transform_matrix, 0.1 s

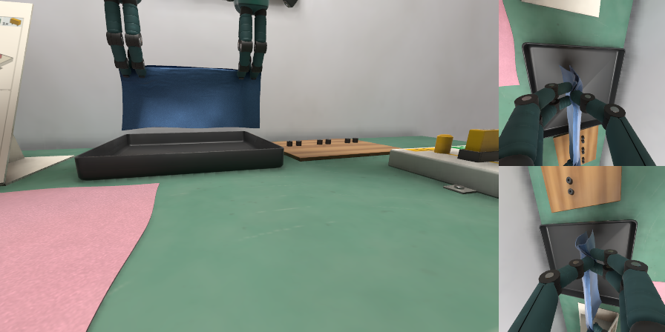R 633 -131 170, 29 1 -96, -96 2 -29, 0, tips 0 9 140, 12 20 145, -12 19 145. L 636 59 169, 30 1 -96, 96 -1 30, 0, tips 0 -8 141, 12 -22 145, -12 -21 146. Base. Head -14 14. Camera 179 -23 102, 94 -24 -25, -25 -97 0
right matrix: -0.018 -0.957 0.291 0.633 -1.000 0.021 0.008 -0.131 -0.014 -0.291 -0.957 0.170; gripper: 0.000; thumb: 0.000 0.009 0.140; index: 0.012 0.020 0.145; middle: -0.012 0.019 0.145
left matrix: 0.009 0.955 0.296 0.636 1.000 -0.011 0.006 0.059 0.009 0.296 -0.955 0.169; gripper: 0.000; thumb: 0.000 -0.008 0.141; index: 0.012 -0.022 0.145; middle: -0.012 -0.021 0.146
base: 0.000 0.000 0.000
head: -0.248 0.251

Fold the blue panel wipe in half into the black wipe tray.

right matrix: -0.017 -0.940 0.341 0.665 -1.000 0.020 0.004 -0.128 -0.010 -0.341 -0.940 0.169; thumb: 0.000 0.030 0.123; index: 0.012 -0.003 0.135; middle: -0.012 -0.006 0.135
left matrix: 0.008 0.935 0.354 0.667 1.000 -0.009 0.000 0.063 0.003 0.354 -0.935 0.169; thumb: 0.000 -0.031 0.122; index: 0.012 0.003 0.136; middle: -0.012 0.004 0.135
